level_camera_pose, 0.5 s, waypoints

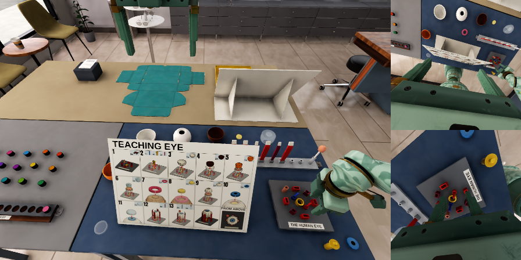R 376 579 216, 4 100 2, -32 3 -95, 46. L -66 154 354, 0 100 -1, 100 0 -3, 110. Base. Camera 659, 0 74 67, 100 0 0
R594645304504600502468503405046 L484539339500600499600500497110 B500500500

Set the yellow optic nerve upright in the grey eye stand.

R600640279502600501460501408046
